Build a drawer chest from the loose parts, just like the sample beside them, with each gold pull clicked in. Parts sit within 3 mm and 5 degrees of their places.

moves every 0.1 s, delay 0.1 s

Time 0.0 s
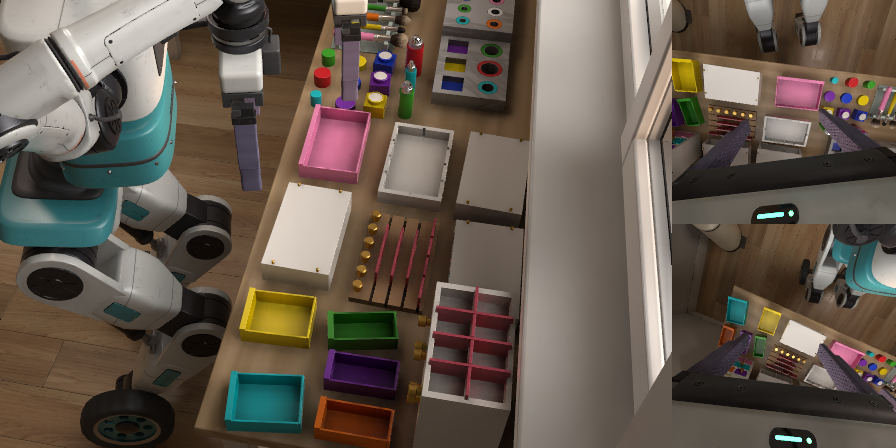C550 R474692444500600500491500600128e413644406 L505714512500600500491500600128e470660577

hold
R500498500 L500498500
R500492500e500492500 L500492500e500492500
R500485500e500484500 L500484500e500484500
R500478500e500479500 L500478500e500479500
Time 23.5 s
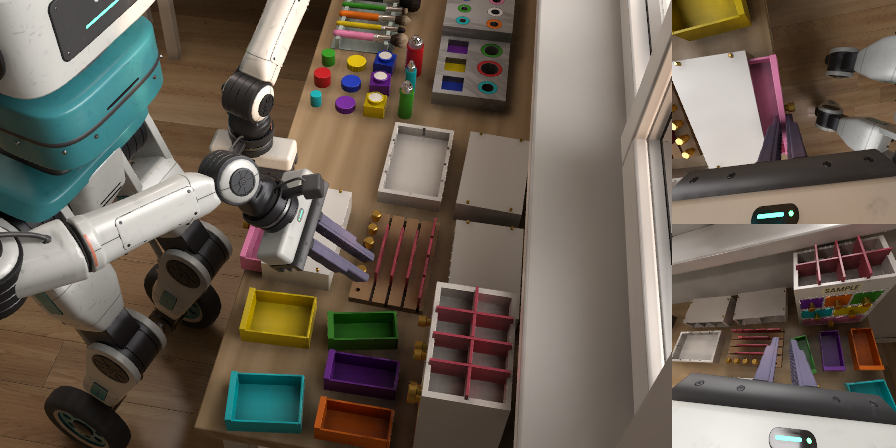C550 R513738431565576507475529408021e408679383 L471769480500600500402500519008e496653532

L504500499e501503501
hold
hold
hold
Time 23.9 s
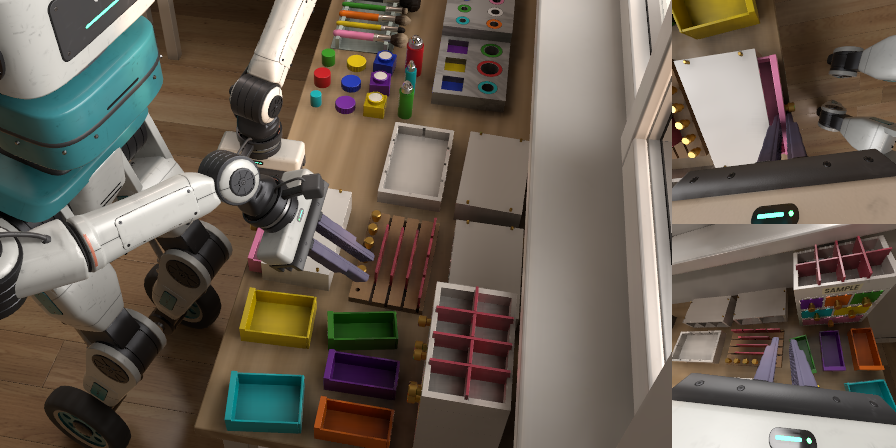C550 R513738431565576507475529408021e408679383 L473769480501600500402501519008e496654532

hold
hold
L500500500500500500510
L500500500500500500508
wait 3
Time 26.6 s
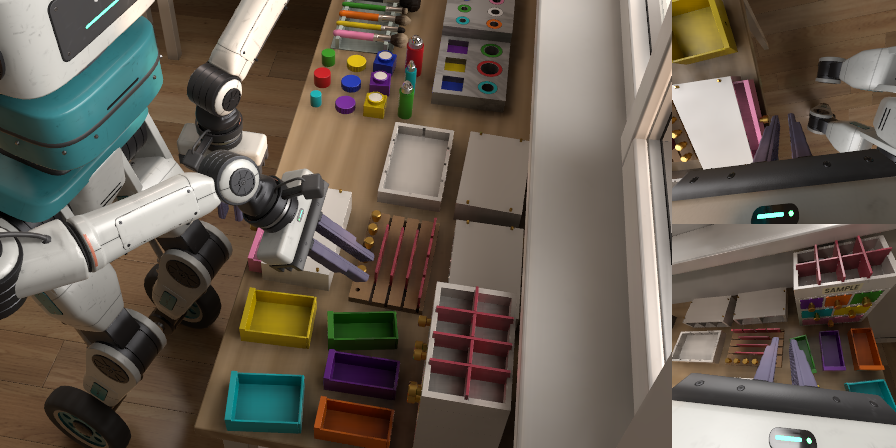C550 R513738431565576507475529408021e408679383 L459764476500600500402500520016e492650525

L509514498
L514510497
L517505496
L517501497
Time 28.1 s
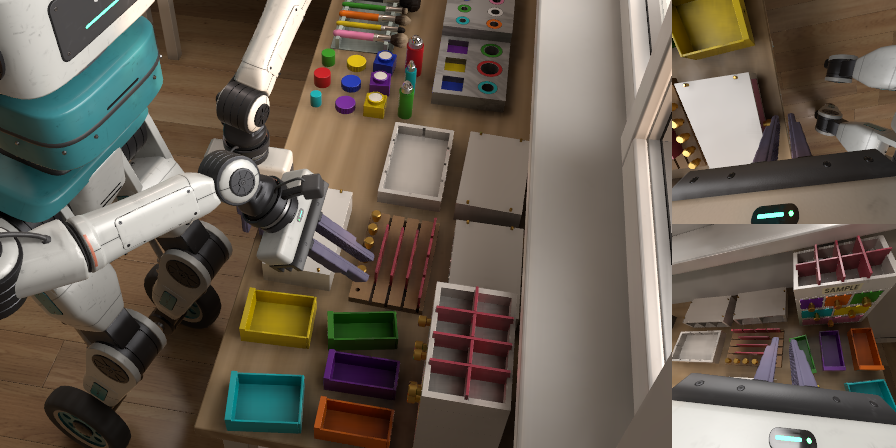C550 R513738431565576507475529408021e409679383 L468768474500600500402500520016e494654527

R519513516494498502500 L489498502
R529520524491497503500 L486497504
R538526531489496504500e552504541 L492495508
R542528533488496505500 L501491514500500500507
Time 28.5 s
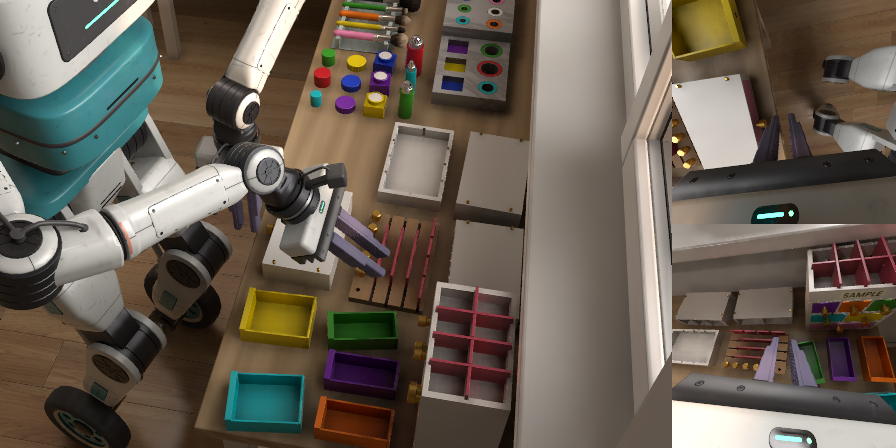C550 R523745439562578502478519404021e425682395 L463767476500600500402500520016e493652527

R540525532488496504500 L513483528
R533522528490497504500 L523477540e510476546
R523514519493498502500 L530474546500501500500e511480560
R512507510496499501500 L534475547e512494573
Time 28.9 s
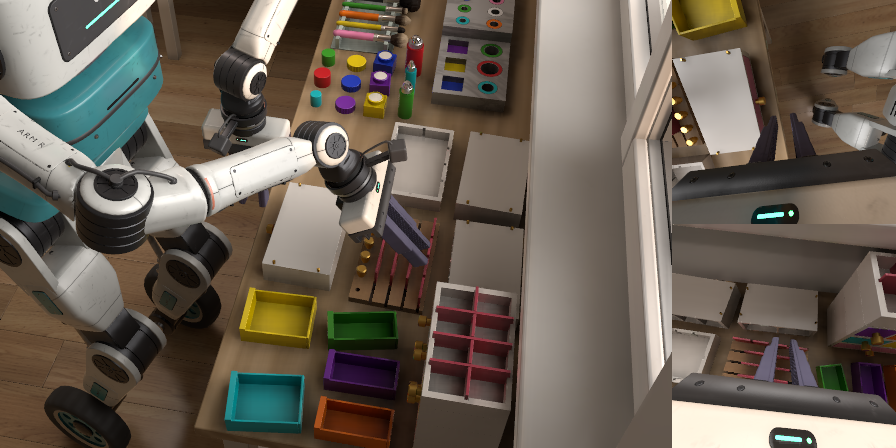C550 R539755452557582492483502402021e441684416 L470759489500600499402500520023e497643546

R505503503 L539480545e509509577
L543485542e503518574
L544488540e497519565
L541490536501501500500e493519553
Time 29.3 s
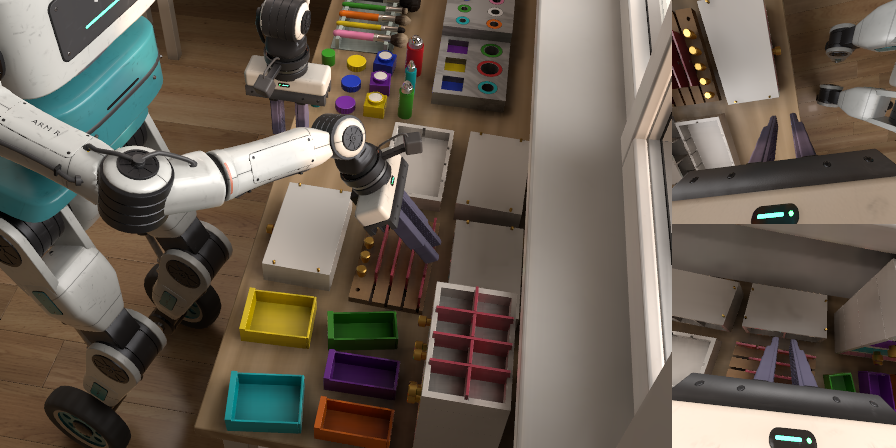C550 R541757454556582490483500401021e442685419 L487751509500600499402500521023e498649578

L529494525e493512533
L516497514
R500500500 L507498505
hold
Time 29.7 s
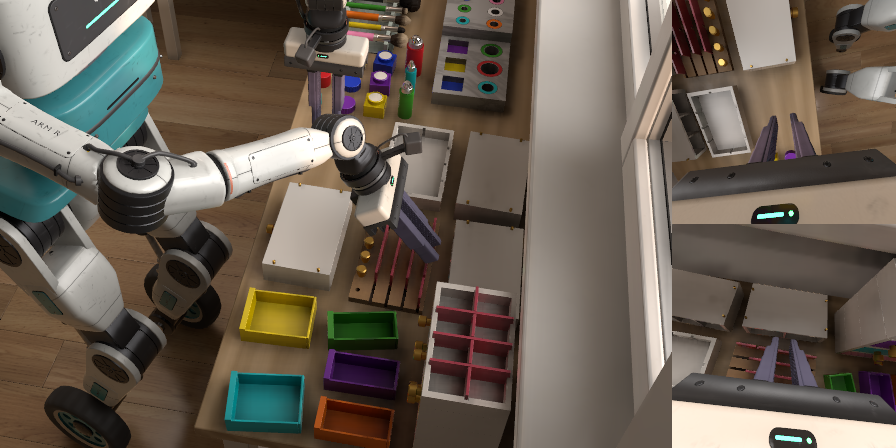C550 R541757454556582490483500401021e442685419 L498748518500600499402500522023e495653588

hold
hold
R501502500
R503505499
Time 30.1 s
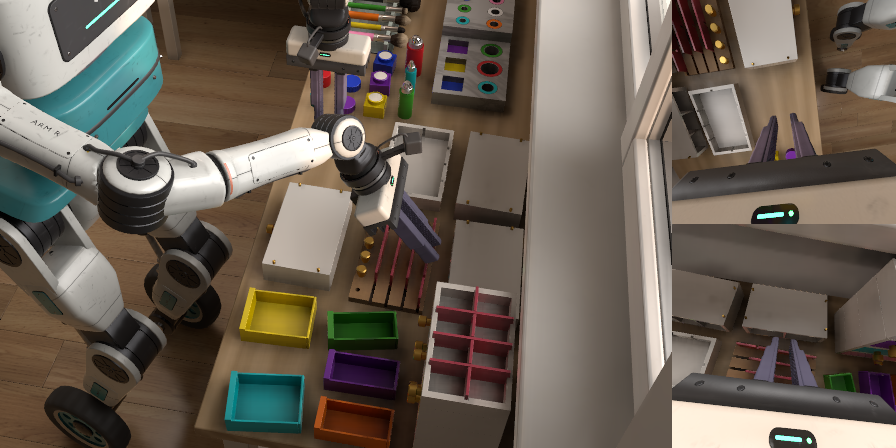C550 R541757454556582490483500401021e442685419 L498748518500600500402500521023e496652588

R507510499
R510515499
R511517498
R511517498
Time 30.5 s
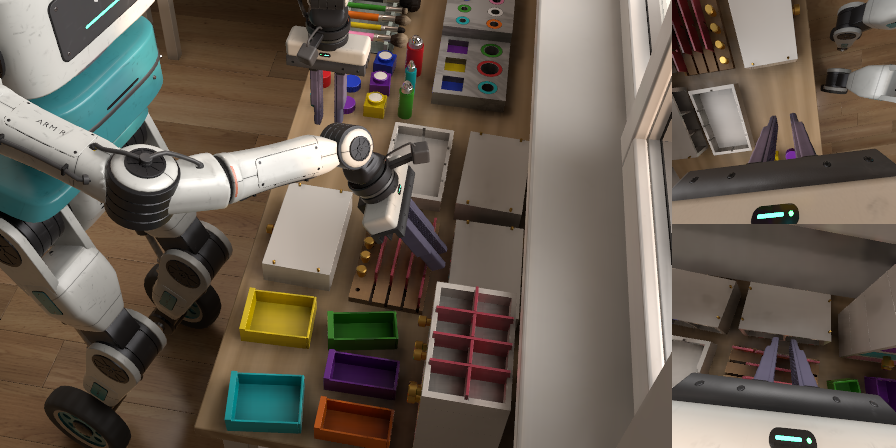C550 R545763453556582490483500401021e443688424 L498748518500600500402500521023e496652588

R511516498
R509514498
R506509499
R504504499
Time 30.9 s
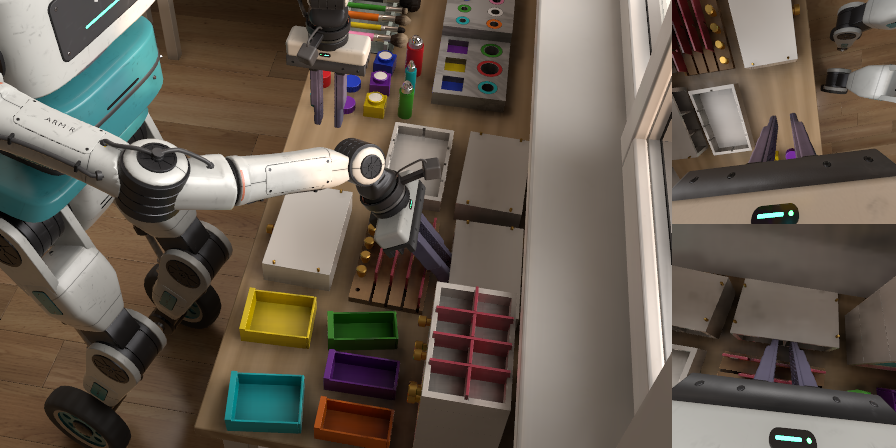C550 R548769452556582490483500401021e444692430 L498748518500600500402500521023e496652588

hold
hold
R500500501500500500479
hold
hold
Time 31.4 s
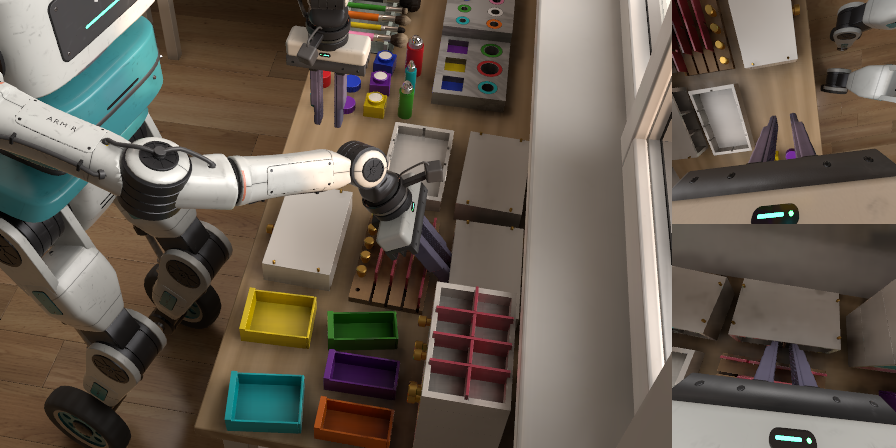C550 R549769452556582490483500401021e445692431 L498748518500600500402500521023e496652588

hold
hold
hold
R500498500
R500494500
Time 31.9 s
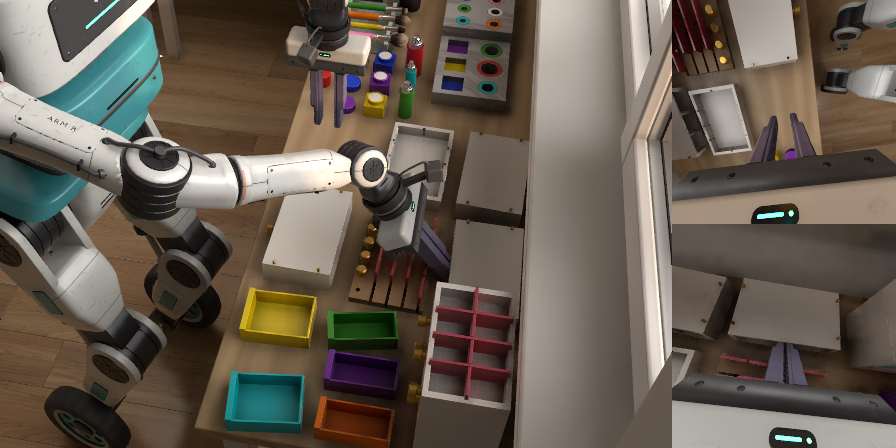C550 R549769452556582490483500401004e445692430 L498748518500600500402500521023e496652588

R498485499
R494476499
R485469500
R474469503
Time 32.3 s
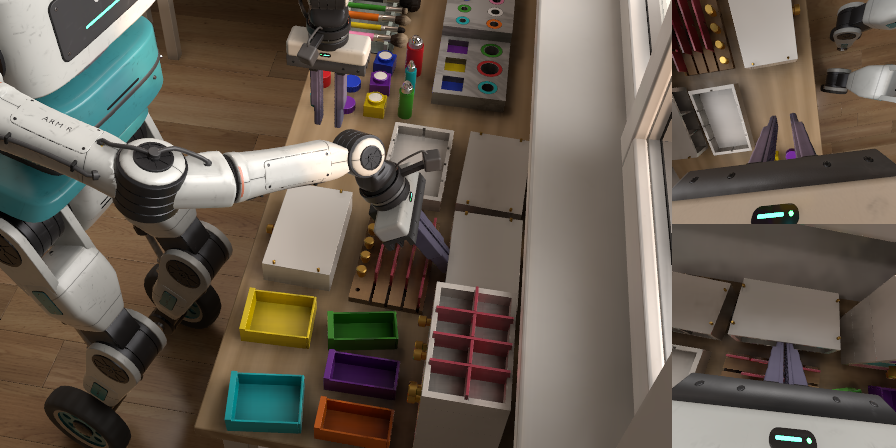C550 R545760452556582490483500401004e443687423 L498748518500600500402500521023e496652588

R462477507
R453487511500501500500
R448494515
R446496517e487495479
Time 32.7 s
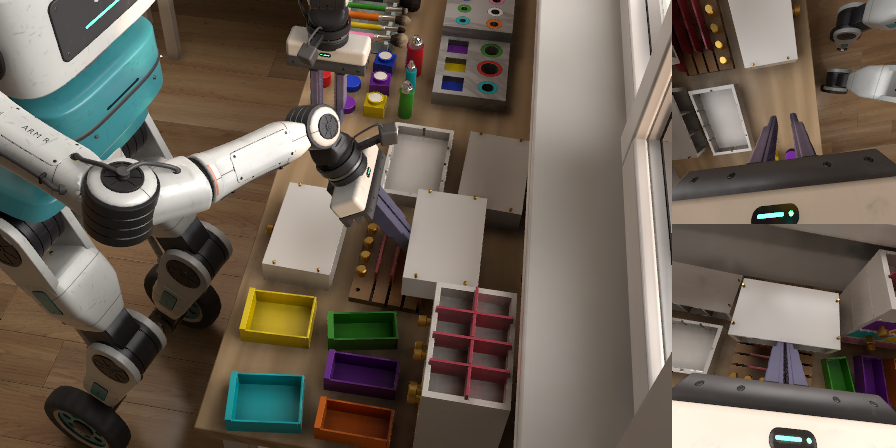C550 R526753456557582490482500402004e437683410 L498748518500600500402500521023e496652588

R446497517e490496485
R447498517500501500500e491500488
R448499519e494503493
R449500520e497505498
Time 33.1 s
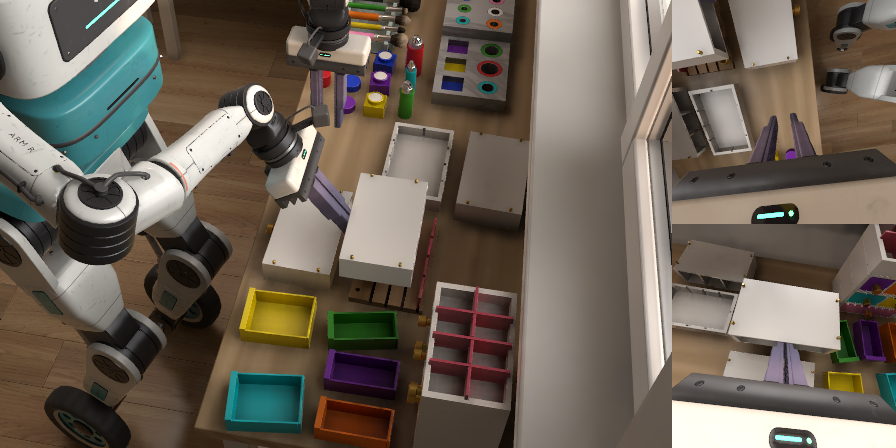C550 R503752464557582489481500402004e434682404 L498748518500600500402500521023e496653588

R452500519e500504502
R457500518
R470500513
R484500507
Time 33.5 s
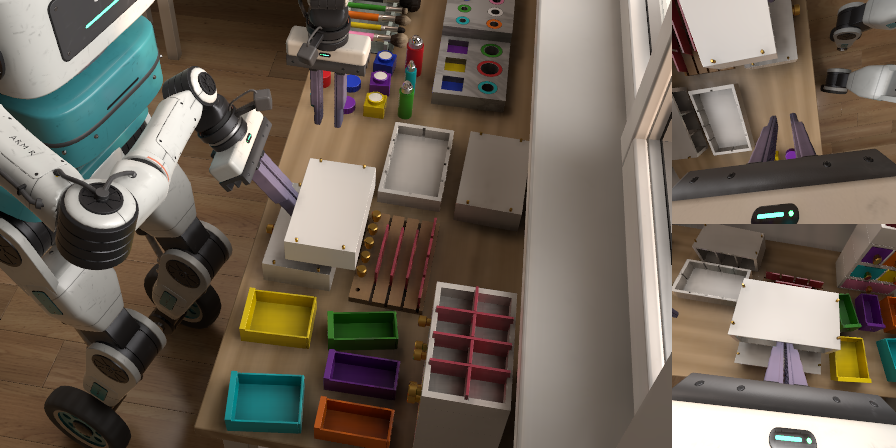C550 R485752471557582489481500402004e434685405 L498748518500600500402500521023e496652588

R494500503
R498500501500501500500
hold
hold
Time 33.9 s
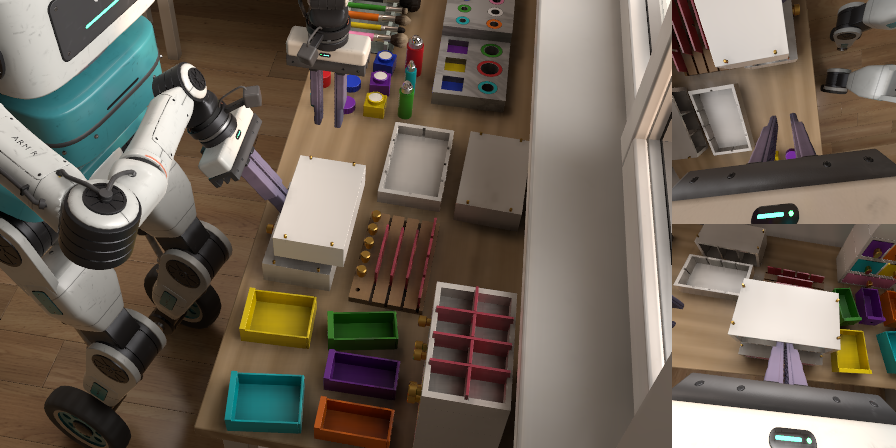C550 R484752471556582489480500402004e434685405 L498748518500600500402500521023e496652588

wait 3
R498500501
R496501501
R491502502
R488503502
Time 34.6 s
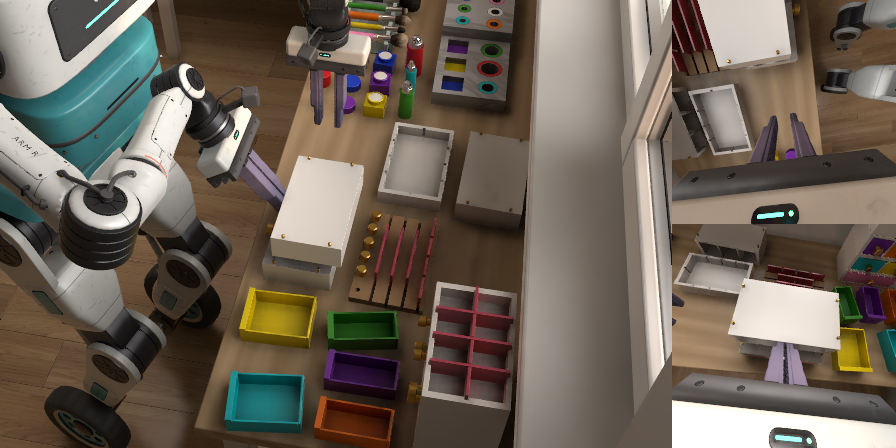C550 R481753472556582489480500402004e434686406 L498748518500600500402500521023e496652588

R490504502499500499500
R494505502
R497507501
R499508500
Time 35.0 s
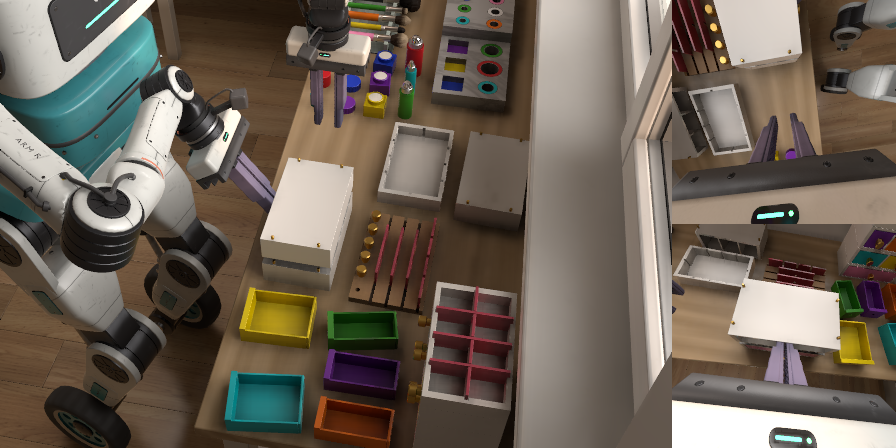C550 R478755472556582488480499402004e434688406 L498748518500600500402500521023e496652588

R500508500
R500507500
R500504500
R500502500
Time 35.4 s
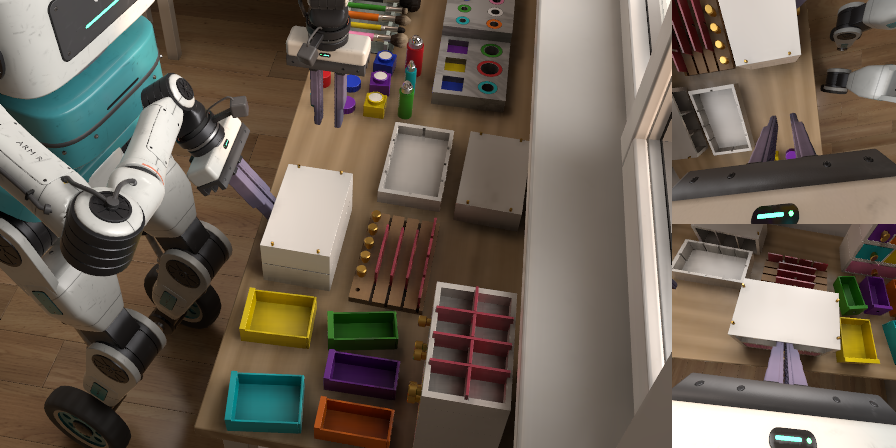C550 R478758472556582488480500402004e433690406 L498748518500600500402500521023e496652588

hold
hold
hold
hold
hold
R500500500
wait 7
R500500500500500500510
hold
hold
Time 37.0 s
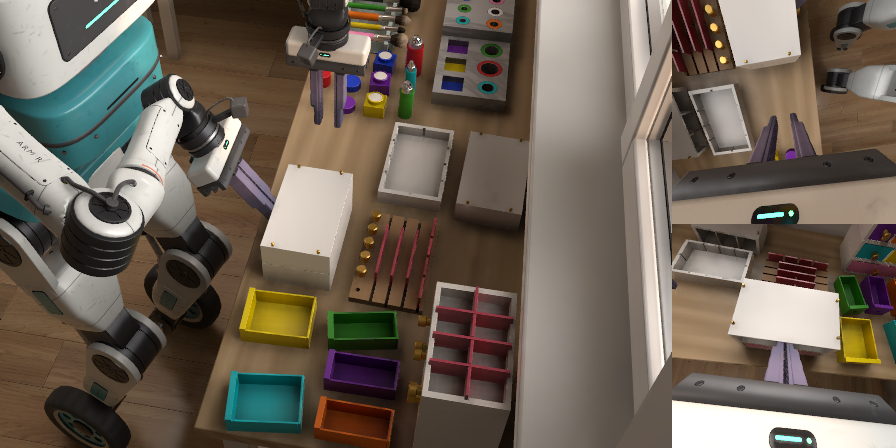C550 R478758472556582489480500402004e433690406 L498748518500600500402500521023e496652588

hold
L501500500
R498498501 L504501498
R495495501 L509503494
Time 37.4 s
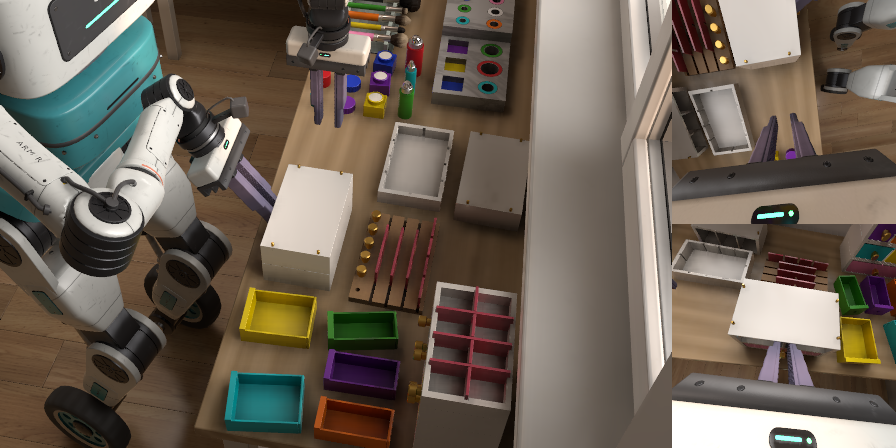C550 R478758472556582488480500402014e433690406 L499748518500600500402500521023e496652588

R491488502 L519506486
R488482502 L529508476
R487480501 L534509466
R487483495500499501540 L534509458
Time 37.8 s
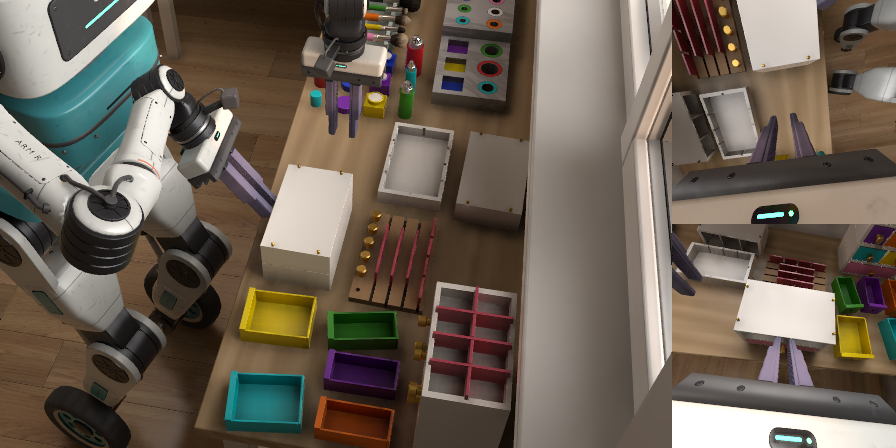C550 R474752473556582489481500402014e434688406 L508751510500600500402500521023e500655577

R488492480500499504540 L528509452
R488500464500498508540 L520510450e504509448
R487505449501497511540e455480455 L509511454
R486508439501497513540e442477451 L501510462
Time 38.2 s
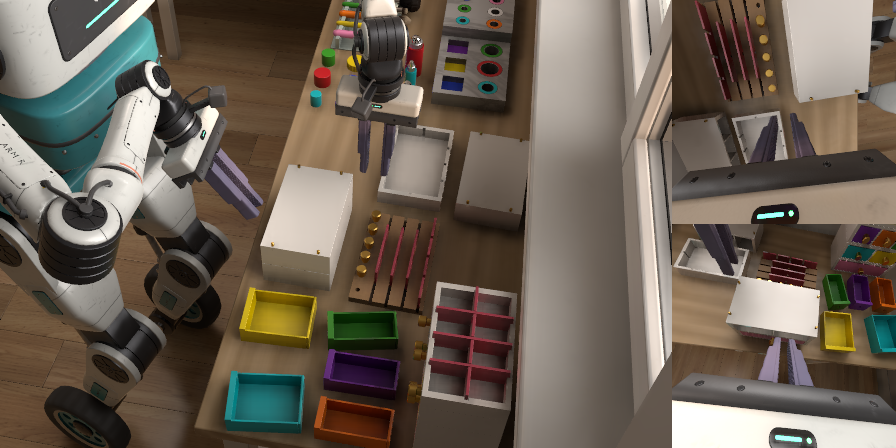C550 R469749462550586490483498401026e422682392 L519755490499600500402499521023e502660555

R488509436501497513540 L498507475
R491509437502497513539 L498505488
R495508437502497513500 L499502496
R498507437501496513500
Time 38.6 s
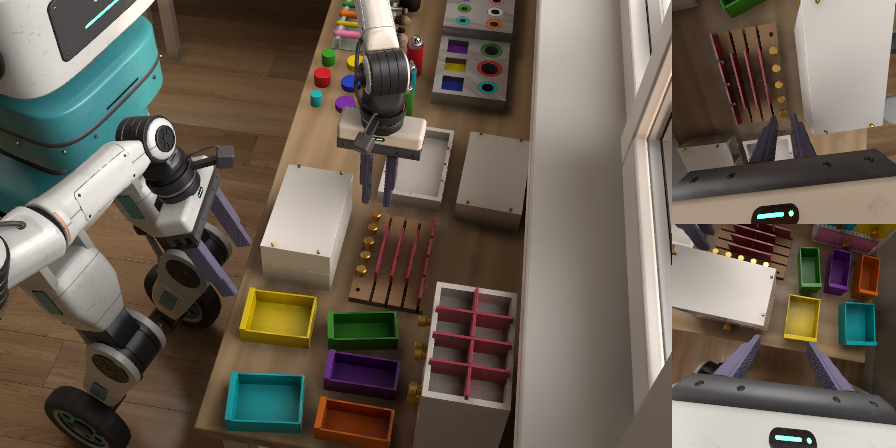C550 R464753434532594494488498401094e397675378 L519758481500600500402500521023e502662548

R500507436501496513500
R500506436502496513500e485492496
R500506441502496511500e495494499
R500505450501496510500 L500500500
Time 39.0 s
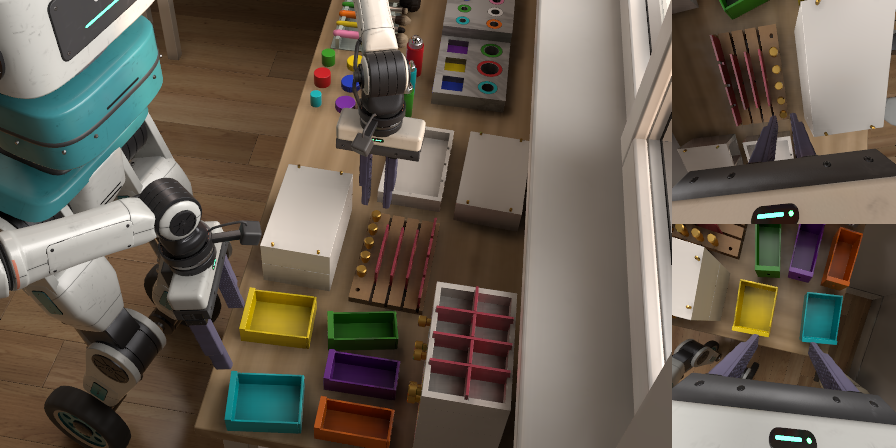C550 R465756406514599499494500400094e389672375 L519758481500600500402500521023e502662548

R499504467500497507500
R499502483500499504500
R500500493 L500500500
R500500498
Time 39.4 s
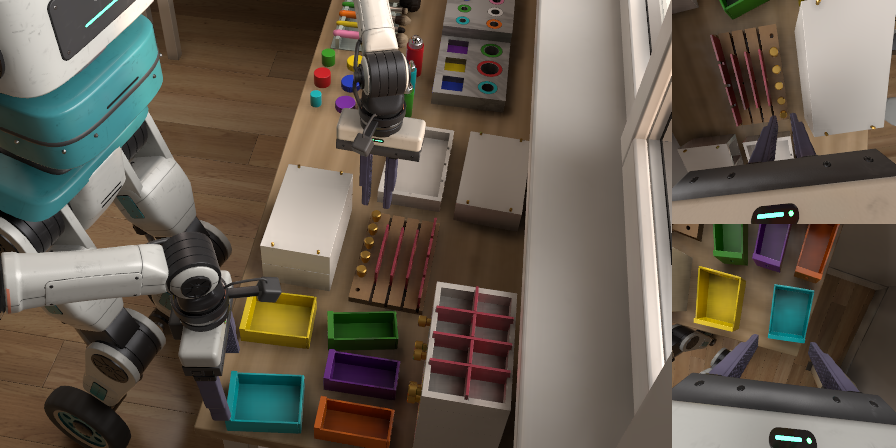C550 R465757394505600500497501400094e391672376 L519758481500600500402500521023e502662548

hold
hold
hold
hold
hold
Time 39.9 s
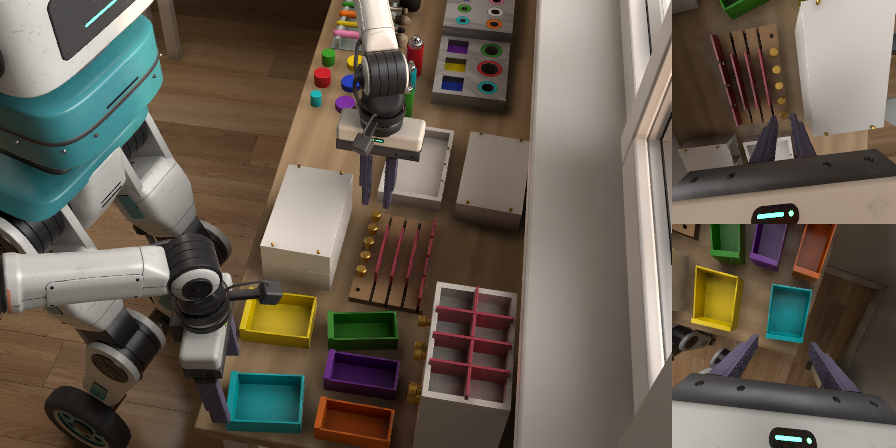C550 R465757394505600500497500400094e391672376 L519758481500600500402500521023e502662548

R500502500 L500501500
R500504500 L500503500
R500510499 L500508499
R501515499 L501512499
R501518500 L501514499
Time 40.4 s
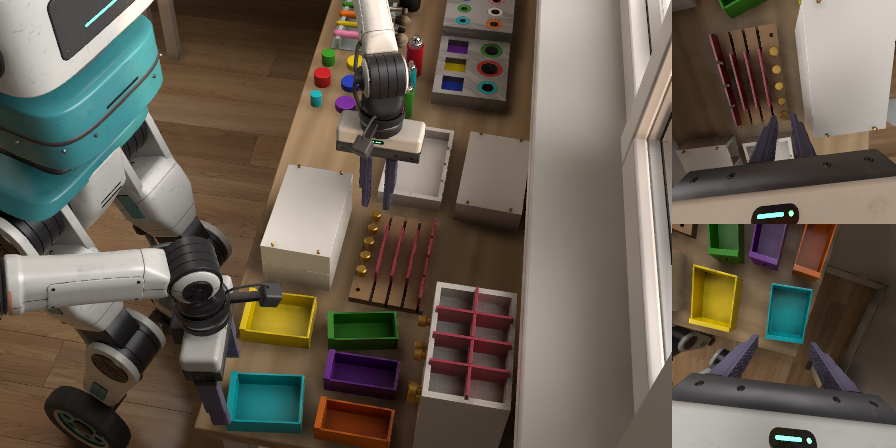C550 R465760394505600500497500400094e391673376 L519760481500600500402500521023e502664547

R501519501 L500514499
R501517500 L500512500
R501515500 L501509500
R501509500 L500506500
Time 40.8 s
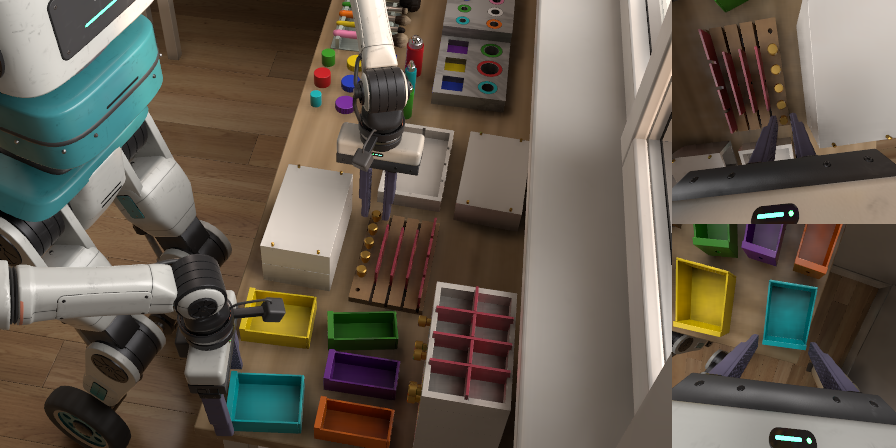C550 R465768394505600500497500400094e393677377 L519766480500600500402500521023e502667546

R500505500 L500503500
L500501500
hold
R500500500500500500460
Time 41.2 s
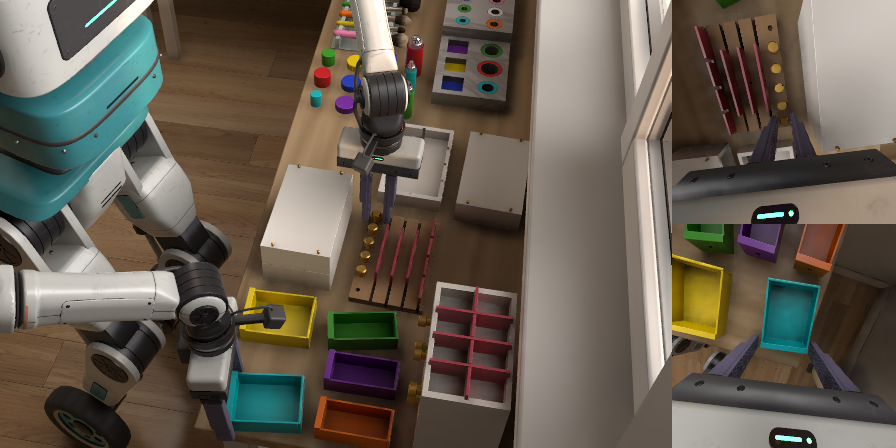C550 R465770394505600500497500400094e393677377 L519767480500600500402500521023e502667546

R500500500500500500460
R500500500500500500460
R500500500500500500460
R500500500500500500490 L500500500500500500476
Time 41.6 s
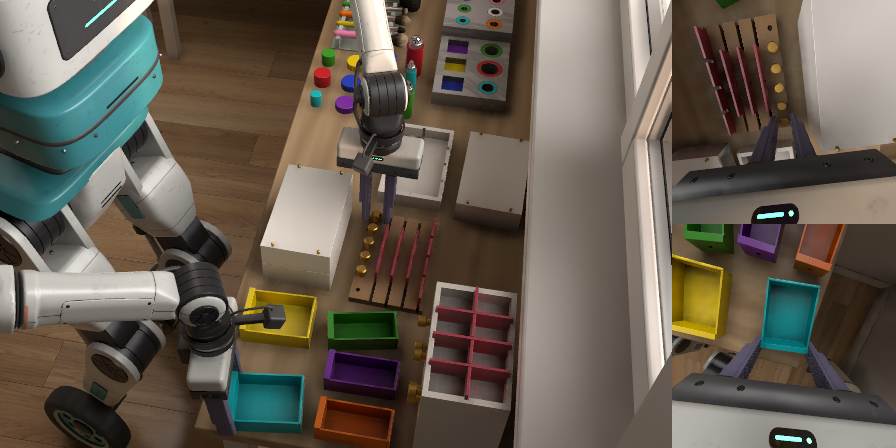C550 R465770394505600500497500400077e393677377 L519767480500600500402500521023e502667546

R500500500500500500490
R500500500500500500490
hold
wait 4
R500498500 L500498500
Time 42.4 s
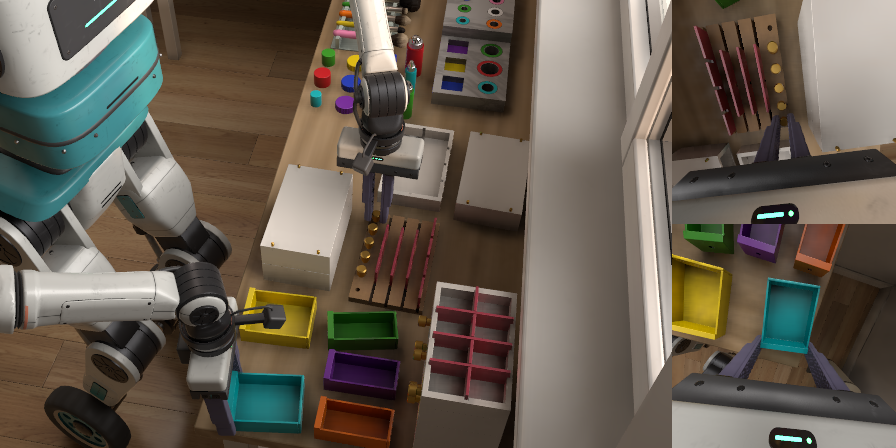C550 R465770394505600500497500400077e393677377 L519767480500600500402500521014e502667546

R501494500 L500495500
R501487501500501500500 L500488500
R501480503501503500500 L499482499499499500500
R504476508503510500500 L498476495495498500500
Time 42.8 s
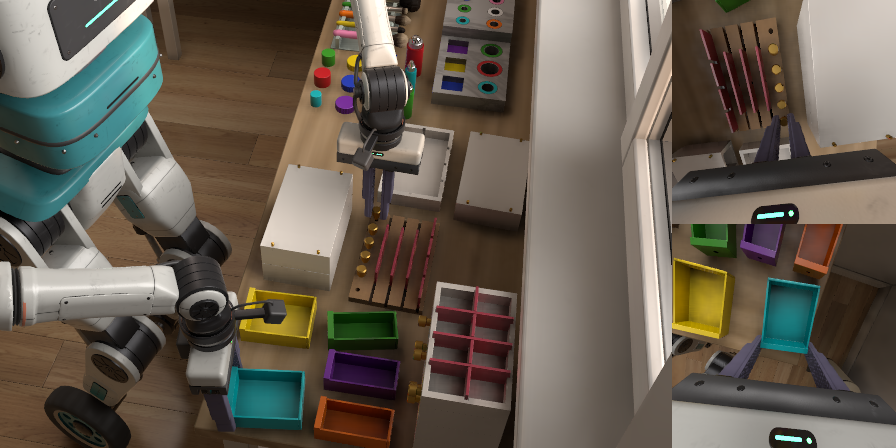C550 R466765394505600500495501400077e392675376 L519763480500600499402500521014e502665547

R507475514505517501500 L496472489490497500500
R510475520507522503500e510491502 L492469481482496500500
R512475523508526504500e513489503 L487469474476494500500
R513477525508527504500 L481471471473494501500
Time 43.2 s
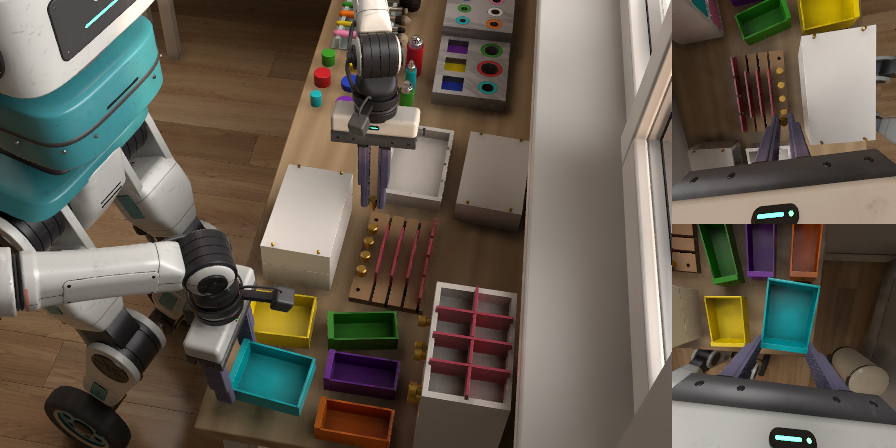C550 R470754402503600509463509407077e396672377 L515750472502597474401506514014e502660560

R514479525508528505500 L477475470473494501500
R515482527509528506500 L474477470473494502500
R516485530508528506500 L471478471473494503500
R516489530507527506500 L469481474473495503500
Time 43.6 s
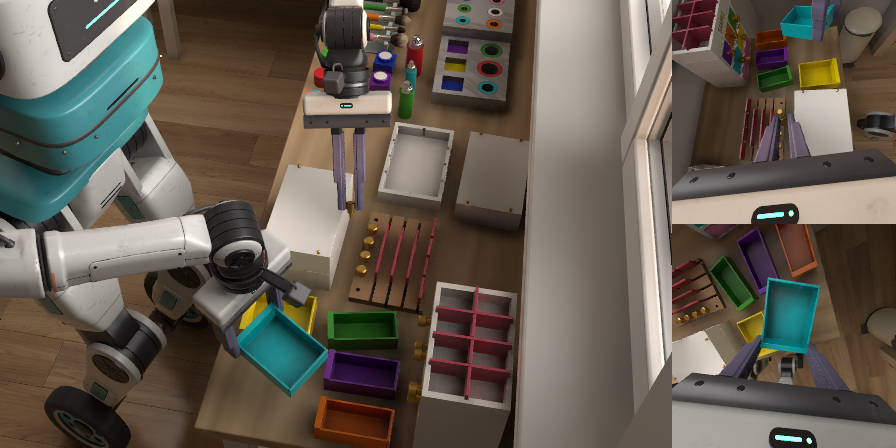C550 R476746414500598520428514432077e404670380 L505739459505579439400507502014e502662572

R516491528507525507500e510500504 L466484478474496503500e497542523
R516492528507525508500e519498508 L467487480475497504500e494559523
R517492530507526509500 L470489480477497504500
R516491530507525509500 L478494480482497502500
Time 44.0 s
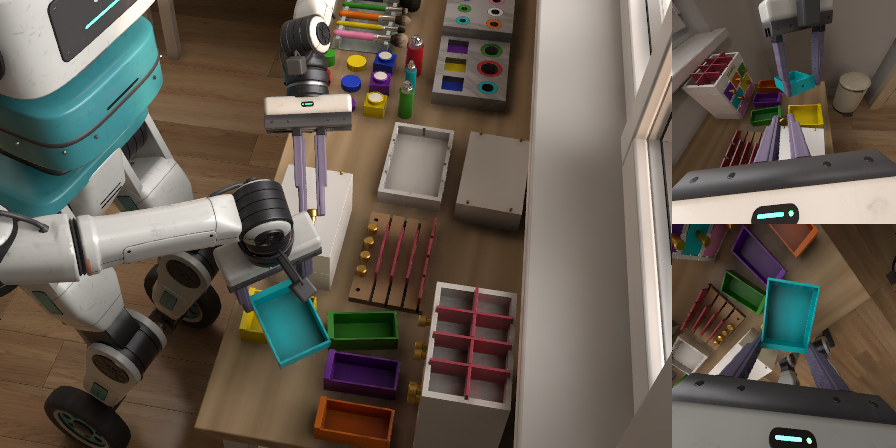C550 R483742427498595530406509467077e412669384 L490733450505552415400501495014e499684580

R514491527506522509500 L488500480488498501500e487549496
R511494519504516506500 L495503485494499500500e491531495
R507497510502509503500 L500503492e495516495
R502499504501504501500 L501502496e498507497
